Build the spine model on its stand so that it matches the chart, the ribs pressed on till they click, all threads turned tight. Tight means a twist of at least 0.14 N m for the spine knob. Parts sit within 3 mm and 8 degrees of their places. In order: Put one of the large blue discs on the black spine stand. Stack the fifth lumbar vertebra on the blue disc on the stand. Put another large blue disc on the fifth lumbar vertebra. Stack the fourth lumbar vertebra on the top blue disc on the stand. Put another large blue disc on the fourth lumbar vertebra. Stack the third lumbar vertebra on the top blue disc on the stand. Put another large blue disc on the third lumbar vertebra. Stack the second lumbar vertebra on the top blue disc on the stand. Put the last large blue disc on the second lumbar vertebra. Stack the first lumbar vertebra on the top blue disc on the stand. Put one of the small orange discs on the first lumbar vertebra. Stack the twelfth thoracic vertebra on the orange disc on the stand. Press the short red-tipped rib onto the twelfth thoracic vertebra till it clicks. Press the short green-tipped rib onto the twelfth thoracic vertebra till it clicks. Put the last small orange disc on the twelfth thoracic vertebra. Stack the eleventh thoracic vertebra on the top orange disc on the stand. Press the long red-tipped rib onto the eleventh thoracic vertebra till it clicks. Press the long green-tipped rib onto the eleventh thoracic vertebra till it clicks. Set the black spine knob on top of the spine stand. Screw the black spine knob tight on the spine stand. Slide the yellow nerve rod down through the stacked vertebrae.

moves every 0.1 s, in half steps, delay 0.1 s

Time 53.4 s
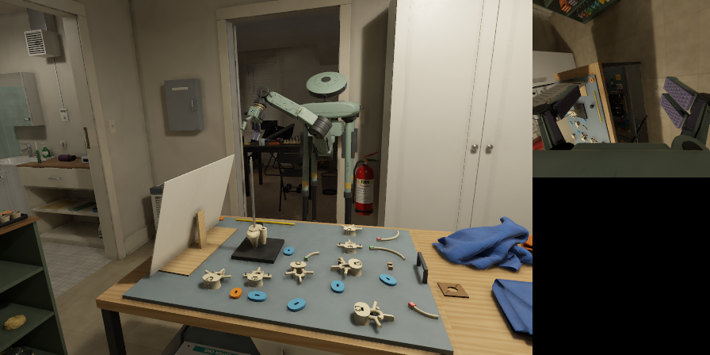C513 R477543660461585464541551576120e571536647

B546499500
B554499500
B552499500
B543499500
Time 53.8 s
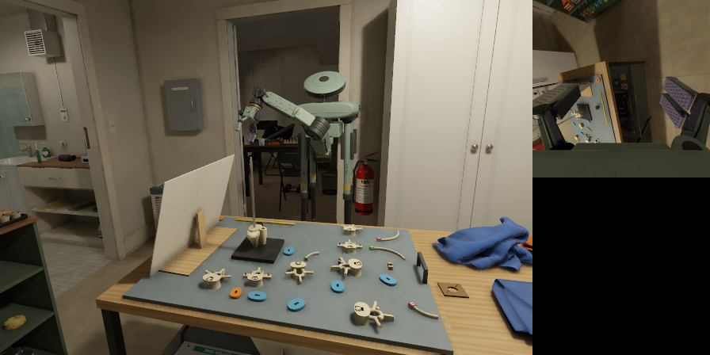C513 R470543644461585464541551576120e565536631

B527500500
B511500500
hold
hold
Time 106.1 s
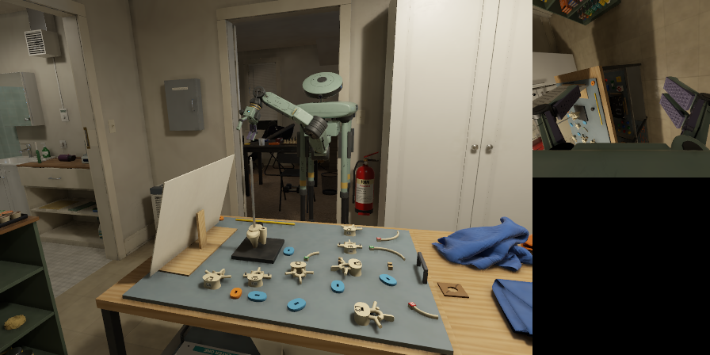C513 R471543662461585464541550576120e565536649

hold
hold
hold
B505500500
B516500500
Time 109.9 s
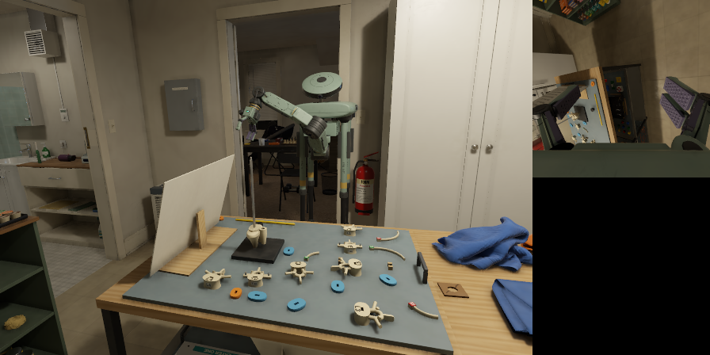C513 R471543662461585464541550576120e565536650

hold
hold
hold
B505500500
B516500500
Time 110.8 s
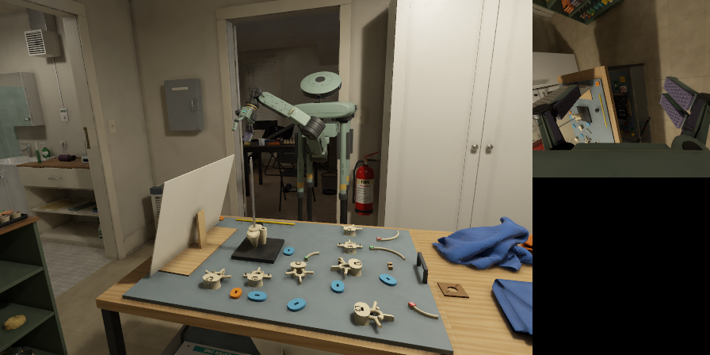C513 R465543646461585464541550576120e559536634

B544500501
B529500500
B512500500
hold
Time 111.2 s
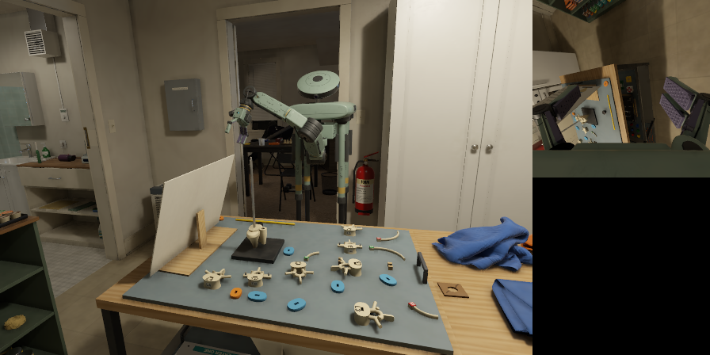C513 R460544633462585465541550576120e554536621

hold
hold
hold
hold
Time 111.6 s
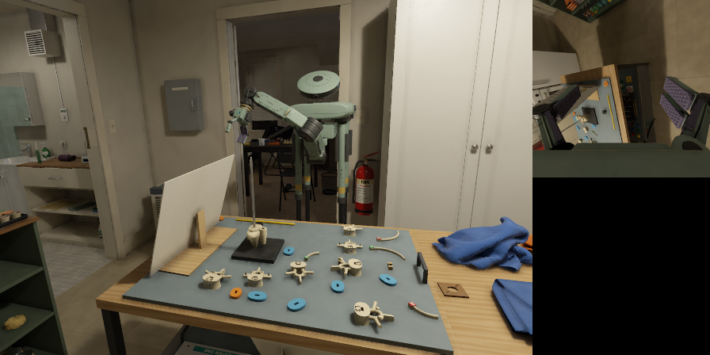C513 R460543634461585464541550576120e555536622

hold
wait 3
B499500500
B490500500
B476500500
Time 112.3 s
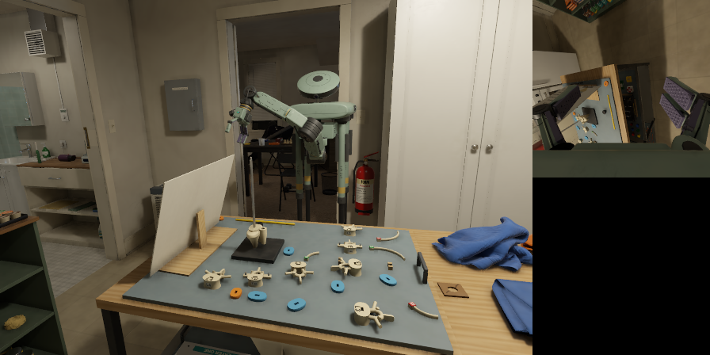C513 R460543634461585464541550576120e555536623

B460500500
B449500500
B446499500
B451499500
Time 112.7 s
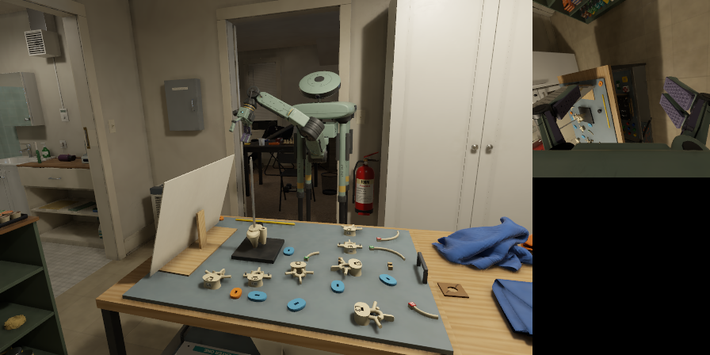C513 R465543647461585464541550576120e559536635

B462500500
B479500500
hold
hold
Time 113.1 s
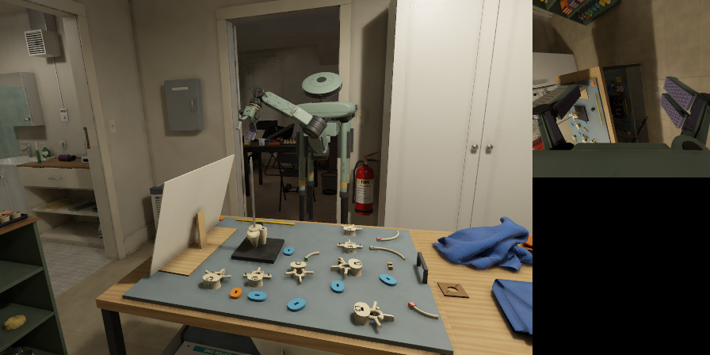C513 R471543664461585464540551576120e565536650

hold
hold
hold
hold
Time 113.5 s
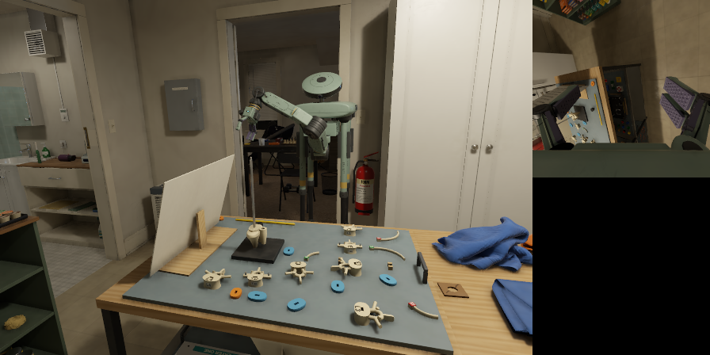C513 R471543662461585464541551576120e565536650

hold
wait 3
B501500500
B510500500
B524500500
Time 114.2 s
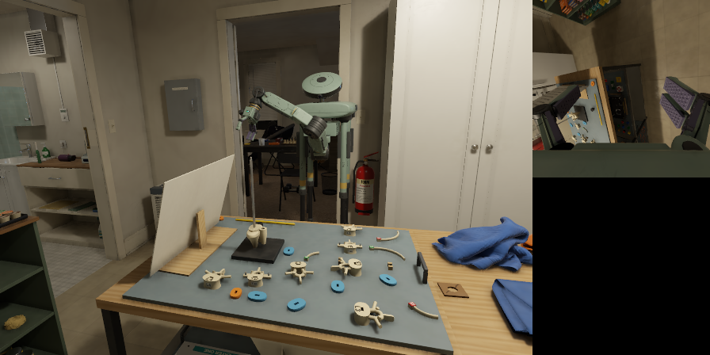C513 R470543662461585464541551576120e564536649

B540500500
B551500499
B554500499
B550500499
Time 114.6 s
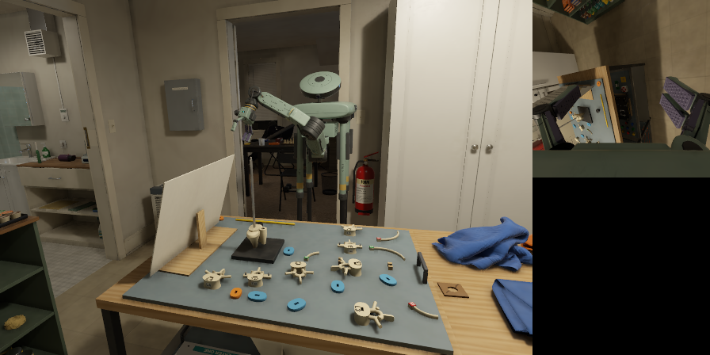C513 R464543647461585464541551576120e560536637

B539500500
B522500500
hold
hold
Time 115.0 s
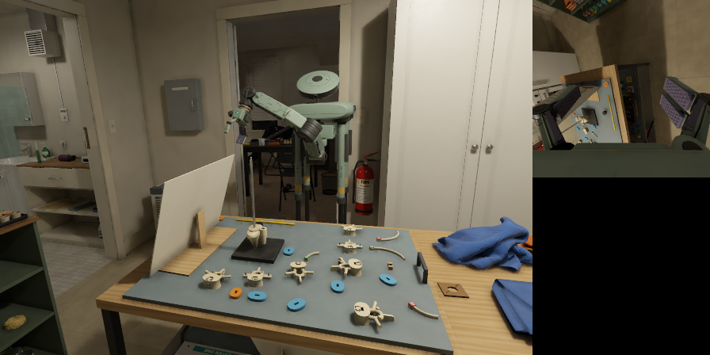C513 R459544633461585465541550576120e554536621

hold
hold
hold
hold
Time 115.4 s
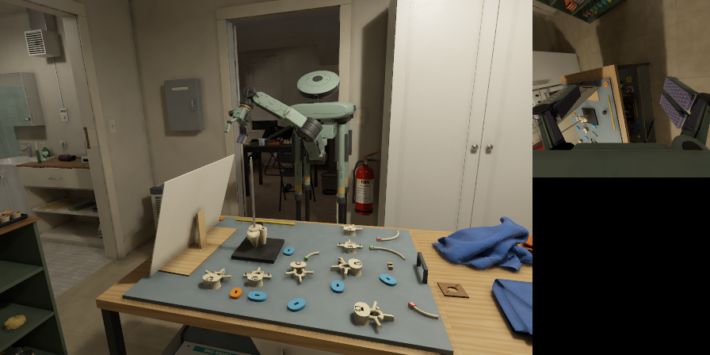C513 R460543634461585464541550576120e554536622

hold
hold
hold
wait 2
B495500500
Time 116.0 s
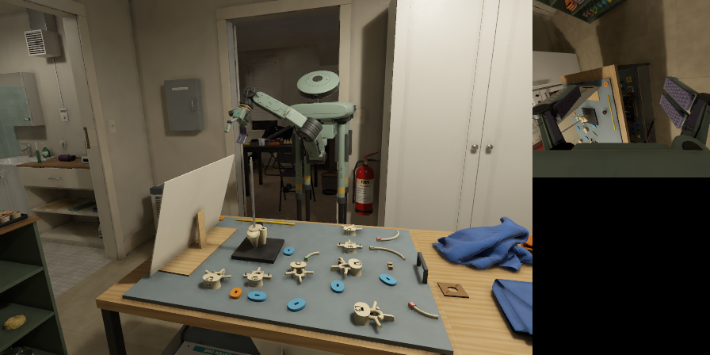C513 R460543634461585464541550576120e554536621

B483500500
B467500500
B454499500
B447499500
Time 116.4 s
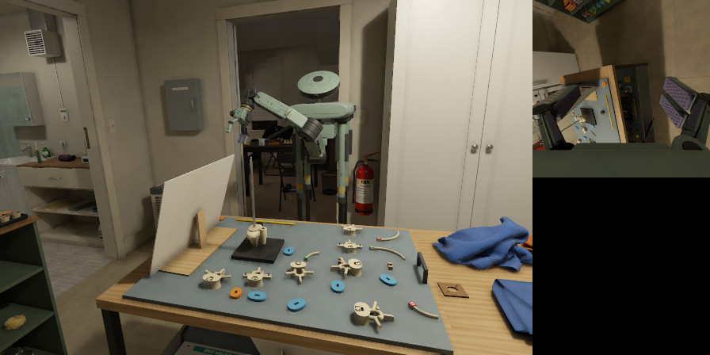C513 R463543642461585465541550576120e558536632

B447499500
B456500500
B471500500
hold
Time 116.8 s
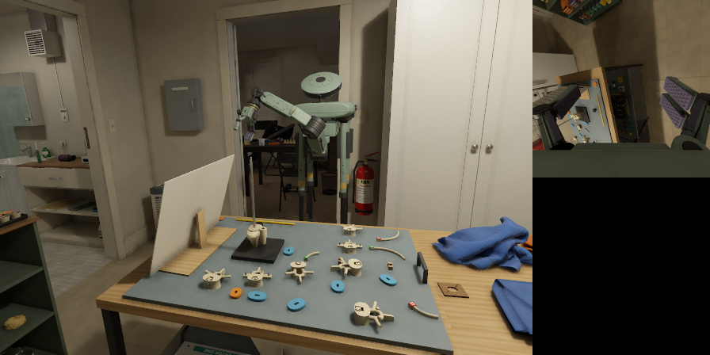C513 R470543662461585464541551576120e564536650

hold
hold
hold
hold
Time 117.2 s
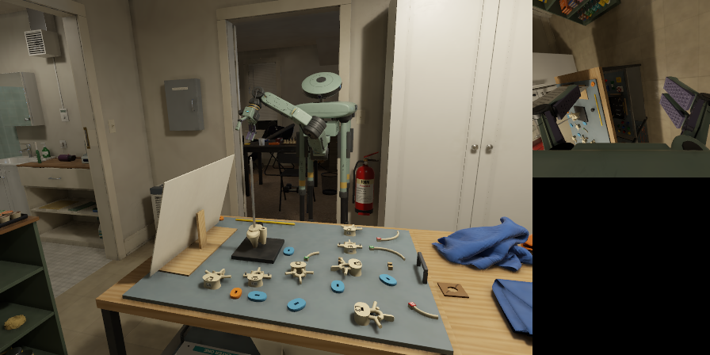C513 R470543662461585464541550576120e564536650

hold
hold
hold
hold
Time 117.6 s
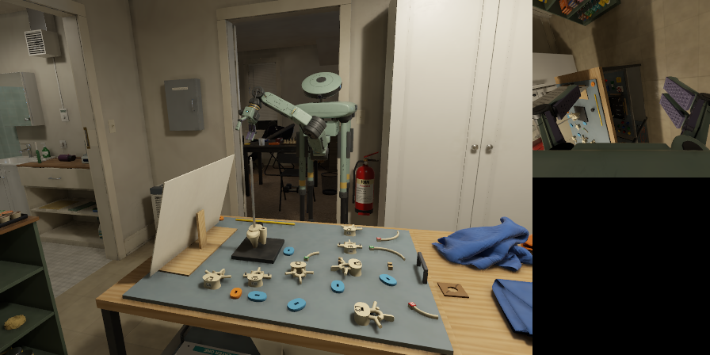C513 R470543662461585464541550576120e564536650

hold
hold
B505500500
B516500500
B533500500
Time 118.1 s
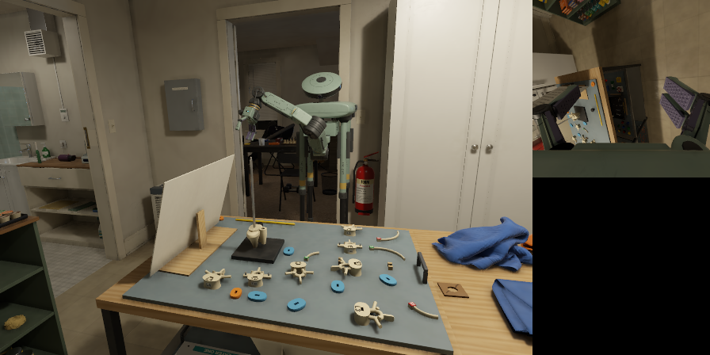C513 R470543662461585464541551576120e563536647

B546499500
B554499499
B552499499
B543500500
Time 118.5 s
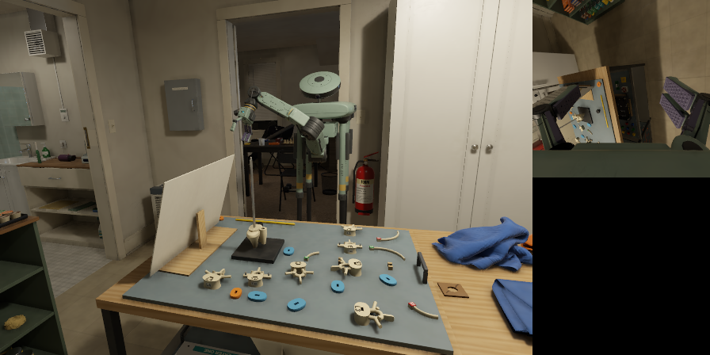C513 R462543644461585464541550576120e556536629

B529500500
hold
hold
hold
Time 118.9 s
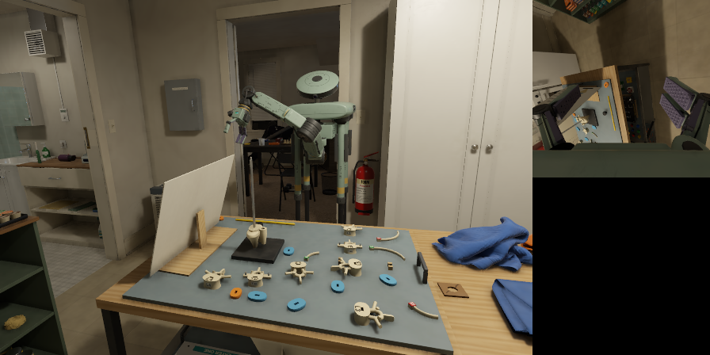C513 R458544634461585465541550576120e553536622

hold
hold
hold
hold
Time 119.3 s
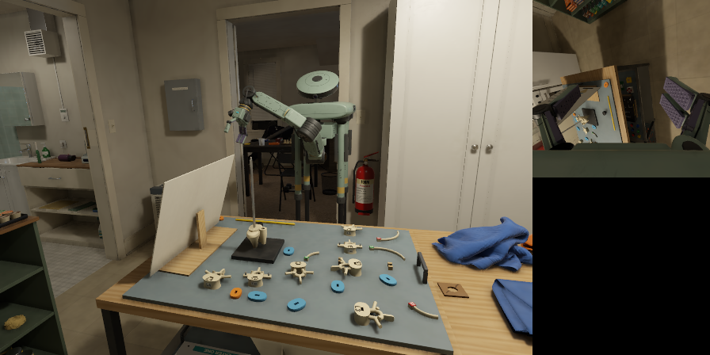C513 R459543635461585464541550576120e553536622

hold
hold
hold
hold
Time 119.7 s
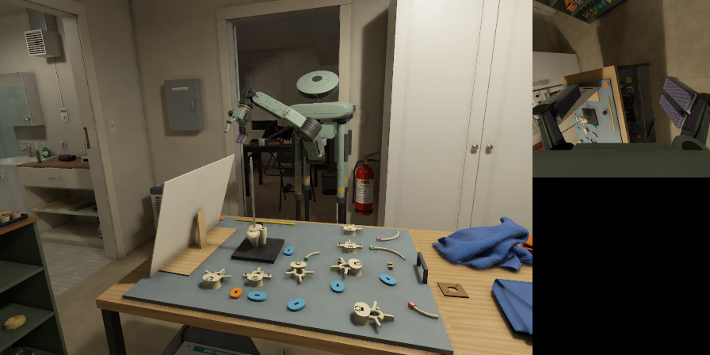C513 R459543635461585464541550576120e553536622

B495500500
B483500500
B468500500
B453500500
B447500501
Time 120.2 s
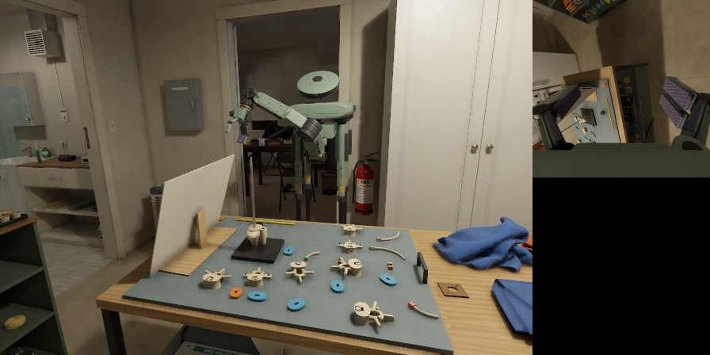C513 R462543643461585465541550576120e557536632

B447500501
B456500501
B471500500
B488500500
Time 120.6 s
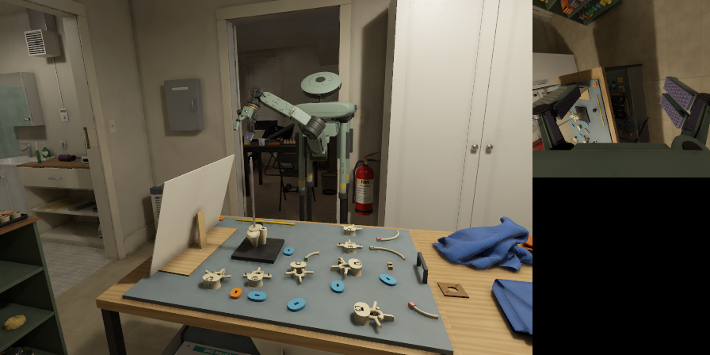C513 R470543662461585464541551576120e564536650

hold
hold
hold
hold
